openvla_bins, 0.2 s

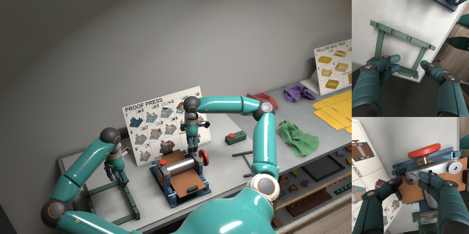R 67 131 1454, 1 77 63, 20 62 -76, 33, tips 0 -25 145, 12 25 146, -12 25 147. L -229 256 1274, 2 78 62, 70 43 -56, 42, tips 0 30 146, 12 -29 146, -12 -29 146. Base. Camera 1177, 0 -78 -63

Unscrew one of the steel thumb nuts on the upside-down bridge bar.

129 128 128 128 198 185 68 128 128 128 128 128 128 128 128 128 128 128 128 128 128 128 85 128 128 128 128 128 128 128 128 128 128 128 128
